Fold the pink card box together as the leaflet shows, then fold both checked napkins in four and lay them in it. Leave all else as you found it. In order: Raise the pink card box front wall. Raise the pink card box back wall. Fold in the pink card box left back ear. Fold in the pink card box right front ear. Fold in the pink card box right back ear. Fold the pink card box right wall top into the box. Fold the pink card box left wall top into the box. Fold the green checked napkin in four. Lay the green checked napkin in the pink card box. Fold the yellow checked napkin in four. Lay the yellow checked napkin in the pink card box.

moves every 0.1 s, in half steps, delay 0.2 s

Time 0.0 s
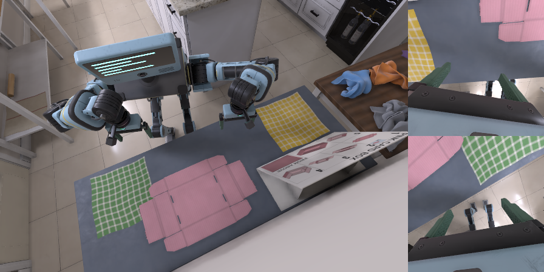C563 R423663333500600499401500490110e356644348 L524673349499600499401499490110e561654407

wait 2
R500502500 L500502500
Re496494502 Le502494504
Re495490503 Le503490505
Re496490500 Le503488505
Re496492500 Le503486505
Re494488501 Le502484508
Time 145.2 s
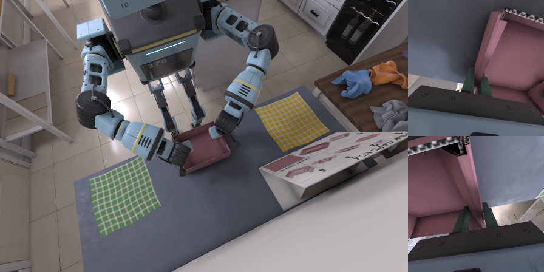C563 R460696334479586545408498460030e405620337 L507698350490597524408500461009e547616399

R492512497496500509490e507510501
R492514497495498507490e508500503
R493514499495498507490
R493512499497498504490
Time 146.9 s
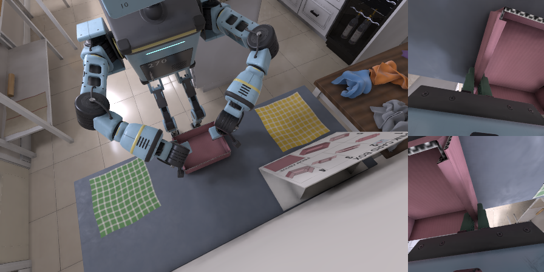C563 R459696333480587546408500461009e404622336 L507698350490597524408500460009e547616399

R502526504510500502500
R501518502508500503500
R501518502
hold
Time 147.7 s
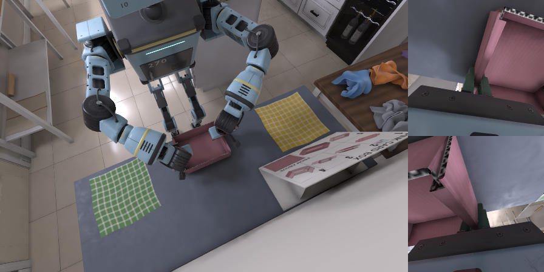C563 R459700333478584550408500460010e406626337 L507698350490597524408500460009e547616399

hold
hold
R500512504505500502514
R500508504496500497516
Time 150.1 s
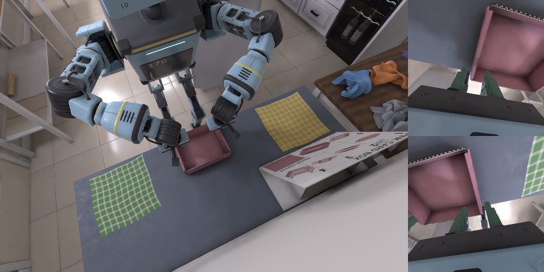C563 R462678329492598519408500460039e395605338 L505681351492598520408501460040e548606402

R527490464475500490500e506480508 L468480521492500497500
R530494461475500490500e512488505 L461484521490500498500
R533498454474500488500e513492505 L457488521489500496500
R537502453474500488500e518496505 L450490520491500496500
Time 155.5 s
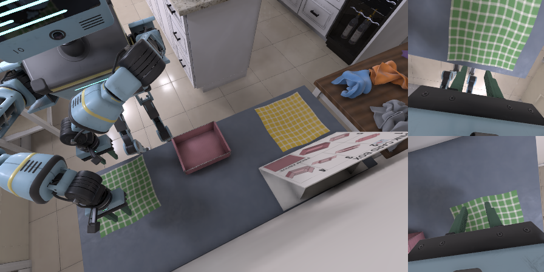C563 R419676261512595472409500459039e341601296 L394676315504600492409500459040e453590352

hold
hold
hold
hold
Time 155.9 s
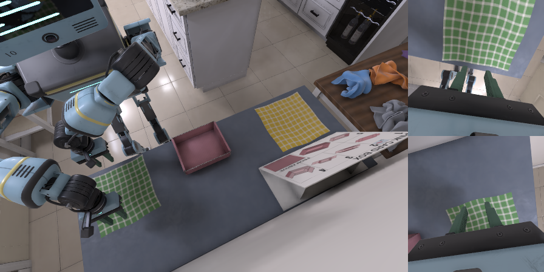C563 R415676259513595472409500459039e338601294 L390676312504600492409500459040e450590350

hold
hold
hold
R500518500 L499520498
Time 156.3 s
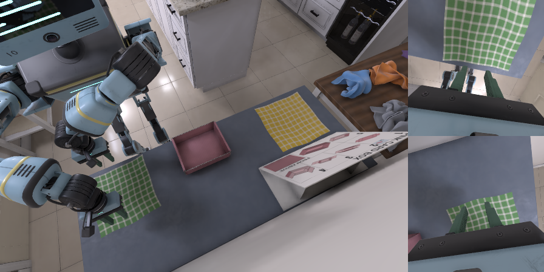C563 R415676259512595472409500459039e338601294 L390676312503600492409500459040e450590350

R500538500 L496540497
R498556501 L494556496
R498560501500502500500 L494562496500502500500
R498564501e513528496 L494566496
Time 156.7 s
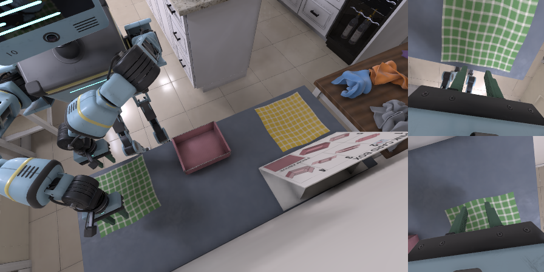C563 R415680259512595472409500459039e338603293 L390681312504600492409500459040e449592348

R500562500e508536494 L494566496e495552480
R500556500e500546491 L496558496e496552482
R498548501 L496548497e496538488
R498528501 L497530499e495520494
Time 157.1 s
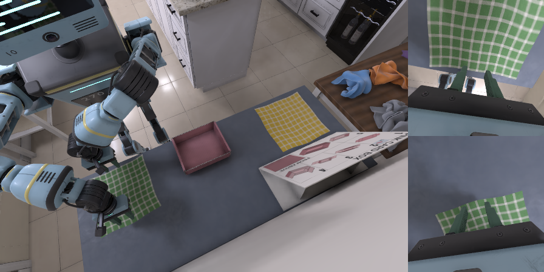C563 R415694259512595472408500460039e341610292 L389695311504600492408500460040e447602344

R501516502 L498516501
R500510500 L500510500
R499508498 L502510499
R500508500
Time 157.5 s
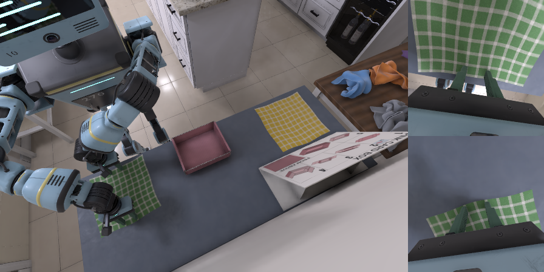C563 R415701259512595472408500460039e341616291 L388702310504600492408500460040e446607342

L500502500
hold
hold
R500502500500500500490 L500502500500500500490
R498502501500500500490 L500502500500500500490
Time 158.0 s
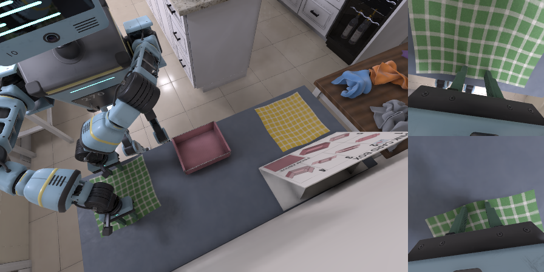C563 R415702259512595472408500460039e341617291 L388703310503600492408500460040e446608342

L500502500500500500490
R499502498500500500504 L500502500500500500503
R499502498500500500495 L500502500500500500495
R500502500500500500490
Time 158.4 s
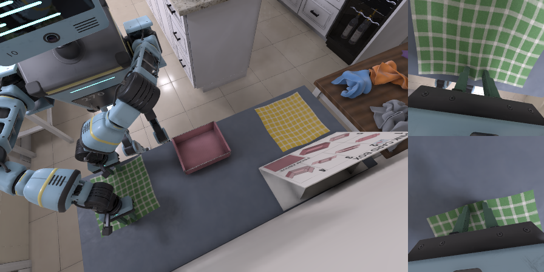C563 R415702259513595472408500460033e341616291 L388703310503600492408500460030e446608342

R500502500500500500490
R500502500500500500503
R500502500500500500496 L502502499502500499492
hold
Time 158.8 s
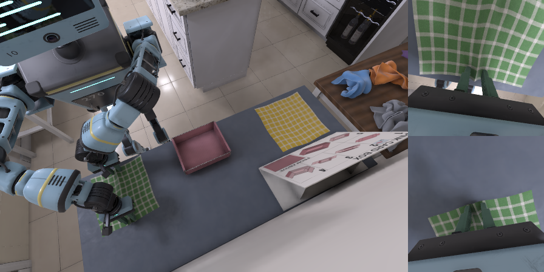C563 R415702259513595472408501460023e341616291 L388703310503600492408500460025e446608342

L501502502500500500503
hold
hold
hold
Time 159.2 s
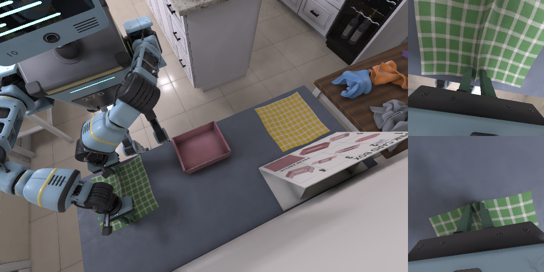C563 R415702259513595472408501460019e341616291 L388703310503600492408500460020e446608342

R499502498501500502491 L500502500500500500490
L500502500500500500490
hold
R500502500500500500504 L500502500500500500503
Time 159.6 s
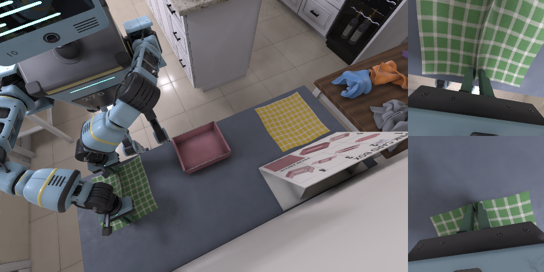C563 R415702259512595472408500460010e341617291 L388703310503600492408500460010e446608342

R500502500500500500497 L500502500500500500497
R500502500500500500493
R502502499500500500494
R500502500500500500505
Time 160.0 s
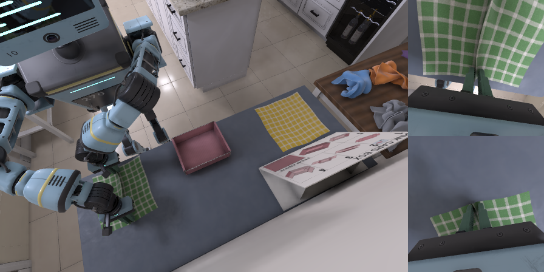C563 R415702259512595472408500460005e341617291 L388703310503600492408500460010e446608342

R500502500
L500502500500500500504
R500502500500500500495 L500502500500500500495
hold
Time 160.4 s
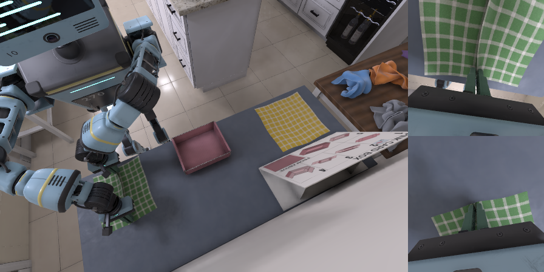C563 R415702259512595472408500460006e341617291 L388703310503600492408500460005e446608342

hold
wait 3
R499492498 L502492499
R499480498 L500480500
R498468496 L499470498
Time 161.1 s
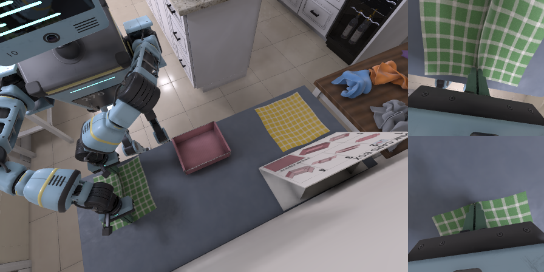C563 R415702259512595472408500460002e341617291 L388703310503600492408499460002e446608342

R496462497 L497464499
R496458497 L499460498
R496458497 L500458500e500470509
R496456497 L500456500e498468510
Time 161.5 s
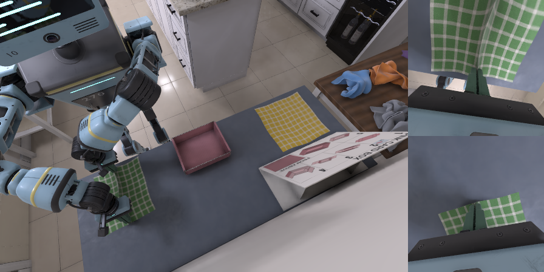C563 R414696259512595472408500460002e339613291 L388698310503600492408499460002e447605343

R496454497500502500500 L497454499e504476509
R496452497 L499452498
R496452497 L499452498
R496456497e492474506 L499456498
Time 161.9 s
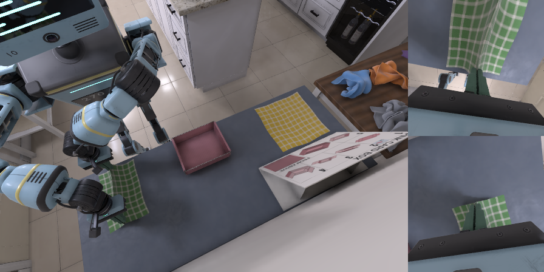C563 R414687258512595472408500460002e337608291 L388688310503600492408500460002e448599345

R496456497e496474506 L499458498
R498460496 L500460500
R498462496 L500462500
R496470497 L497468499
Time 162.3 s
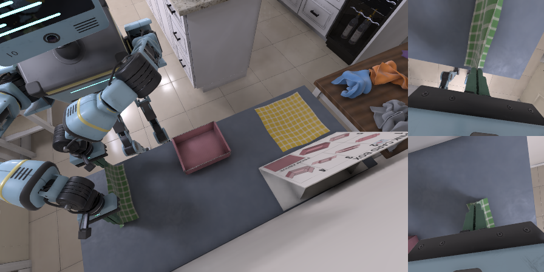C563 R413677258512595472408500460002e335603292 L387678310503600492408499460002e450595347

R497474499 L499474498
R499486498 L500486500
hold
R500500500
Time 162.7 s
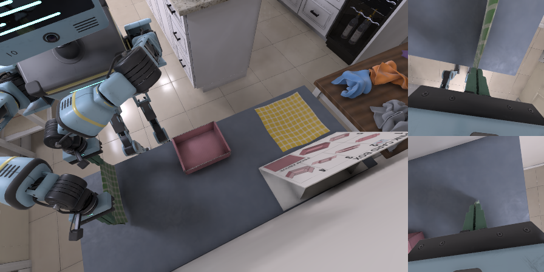C563 R412669257512595472408500460002e333600293 L387671310503600492408500460002e450592349

hold
hold
hold
hold
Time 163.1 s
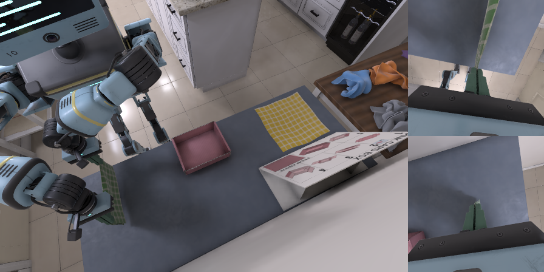C563 R412669257512595472408500460002e333600293 L387670310503600492408500460002e451591349

hold
hold
hold
hold
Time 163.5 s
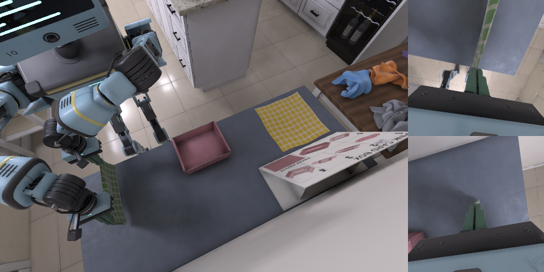C563 R412669257512595472408500460002e333600293 L387670310503600492408500460002e451592349

hold
hold
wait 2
R508508503498500501500 L506508504
R514518506497500504500 L513518507499500503500
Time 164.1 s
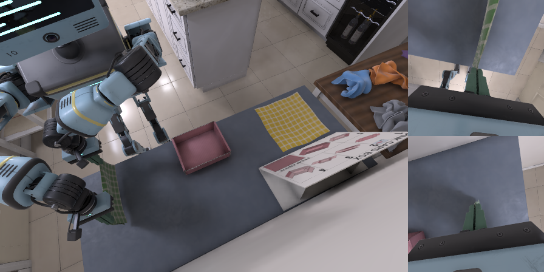C563 R412669257512595472408500460002e333600293 L387670310503600492408500460002e451592349

R520524508 L517524507498500505500e521500505
R520526508498500505500 L521526507498500505500e523500506
R521528510498500505500 L523526511498500505500e530506505
R525528510496500506500 L524528513498500505500
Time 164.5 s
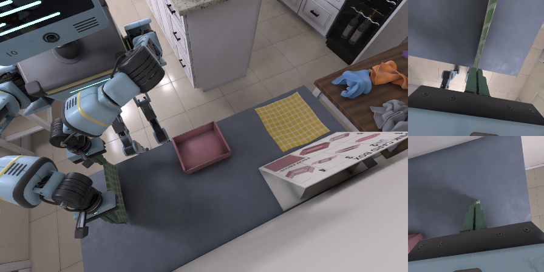C563 R415672258510595471408498460002e337601293 L390673311501600491408498460002e453592349

R528532511496500506500 L526532512496500506500
R529534513496500506500e541514511 L529534513496500506500
R529532513496500506500e544516512 L529532514498500505500
R532532515496498506500e546522513 L529534514498500505500
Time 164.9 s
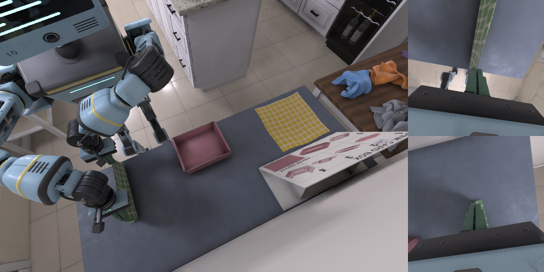C563 R419677260507595469408494460002e345605294 L394679313498599490409494460002e460594350

R532534515496498506500e545524514 L531534513497500508500
R531534513496500506500e546526515 L532534515497500508500
R531534513496500506500e547524519 L532534515496500506500
R534534514498500505500 L532534515498500505500
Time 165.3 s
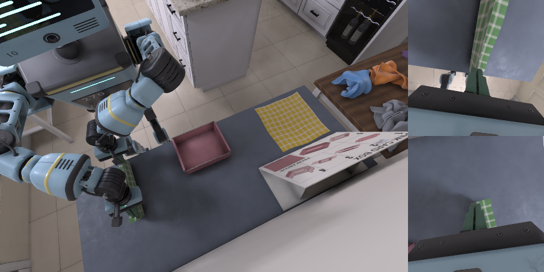C563 R426685263502594467409488460002e355609297 L401686316493599488409489460002e468597352

R534530514497500504500 L532530515498500505500
R531530513496500506500 L532530515498500505500
R530528512496500506500 L529528514498500505500
R529526513497500504500e534540519 L529526513498500505500
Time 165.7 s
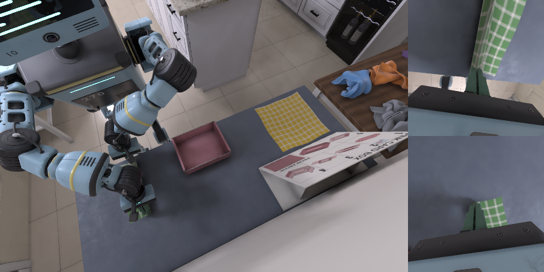C563 R434693267497594465410483461002e365616301 L409694319488598485410483461002e475600355

R526522512497500504500e527540518 L524522513498500505500
R523520511497500504514e526536521 L521520512498500505514e521508514
R520510508499500503510e522526518 L518512509499500503510
R517502507498500501520 L516502505500500500513
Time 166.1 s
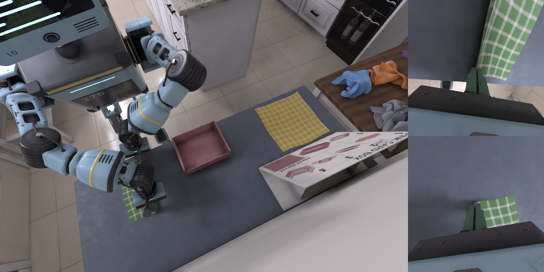C563 R440699269494593464410479461002e372624306 L415700322484597484410479461002e482604358

R514498506 L516496505
R514496506500500500500 L517496507
Re504518503
R504500503e493528495
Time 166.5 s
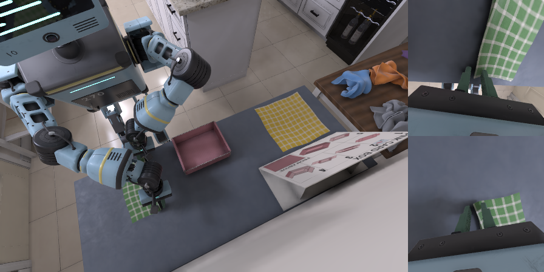C563 R444700271492593463410477462024e376628310 L419701323483597483411478461024e485604361

Re489532492
Re493528495
Re494526496
Re495528498
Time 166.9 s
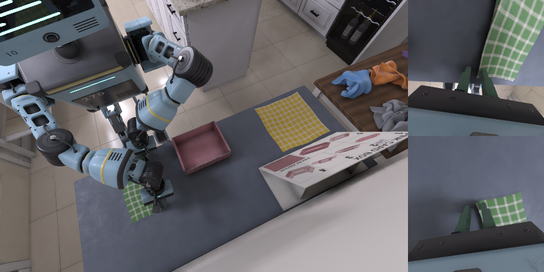C563 R445700272493593463411478461024e376633309 L420701324483597483411478461024e486604361

R501502502e496528502 L500498500
R501500502500498500508e496528502 L503498501500500500508
R506490504 L506490504
R512480505500500500508 L512480505500500500509
